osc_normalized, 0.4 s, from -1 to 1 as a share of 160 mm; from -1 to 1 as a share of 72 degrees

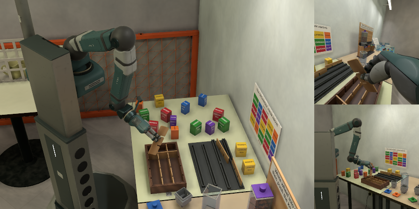R 121 -438 180, 43 -50 -75, -48 -83 27, 0, tips 15 39 124, 20 53 125, 4 53 125. Base. Camera -827 -1345 1356, 58 55 -60, 68 -73 -2

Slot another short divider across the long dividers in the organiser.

[-0.299, 0.185, -0.195, -0.062, -0.137, -0.152, 1.00, 0.000, 0.000, 0.000, 0.000, 0.000, 0.000, 0.000, 0.000, 0.000, 0.000, 0.000, 0.000]
